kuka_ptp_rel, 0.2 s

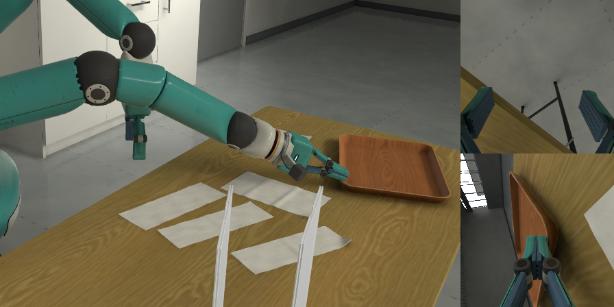R joints 4 61 59 -137 17 31, 846 -279 768, 92 -14 -37, -36 6 -93, 0. L joints -38 48 83 -18 63 48, 463 -87 756, 0 0 -100, 0 100 0, 96. Torso joints 328. Camera 267 -1329 1280, 29 88 -38, 96 -28 7

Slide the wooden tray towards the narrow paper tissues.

R: PTP_REL {A1 -1.19, A2 -3.88, A3 5.97, A4 9.89, A5 0.58, A6 -8.14}
